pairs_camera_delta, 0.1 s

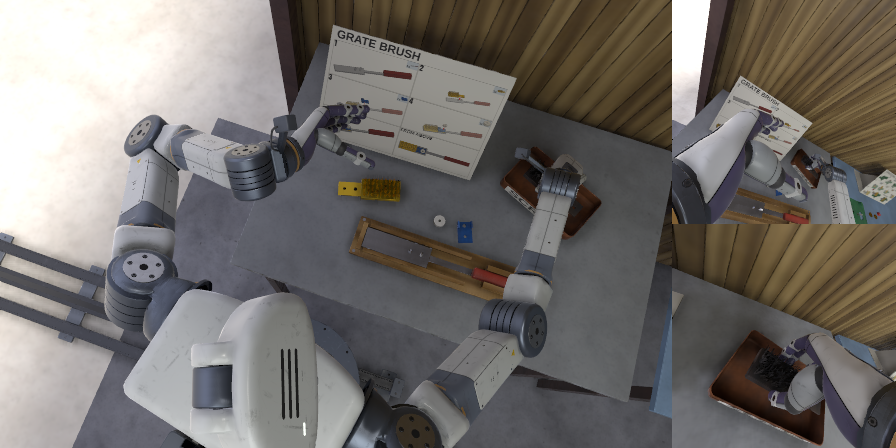R 517 -107 1303, -1 26 97, 70 -68 19, 46, tips 15 16 124, 23 77 126, 6 77 125, -11 42 56, -22 42 51. L 50 -151 918, 93 13 34, 7 86 -51, 96, tips 15 12 123, 21 -106 124, 4 -106 125, -13 -107 122, -28 -104 102. Base. Camera 1300, 1 -25 -97

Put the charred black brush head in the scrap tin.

R: position x=+1 y=+2 z=+9 grip=-14 thumb thumb_x=+2 thumb_y=+30 thumb_z=-8 index index_x=-1 index_y=-17 index_z=-3 middle middle_x=-1 middle_y=-13 middle_z=-3 ring ring_x=+0 ring_y=+0 ring_z=+0 little little_x=+0 little_y=+0 little_z=+0 | L: position x=+0 y=+0 z=+0
